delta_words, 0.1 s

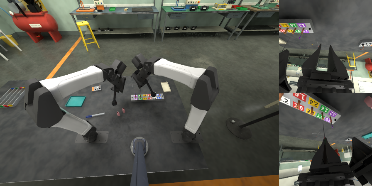R 2 500 440, -35 87 36, -70 0 -71, 1. L -136 514 410, 9 89 46, -98 -1 19, 26. Head 0 52. Camera 638, 0 79 62, 100 0 0

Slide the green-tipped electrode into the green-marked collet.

R down 1 tipaway 0 close 1 L tipaway 0 E500499
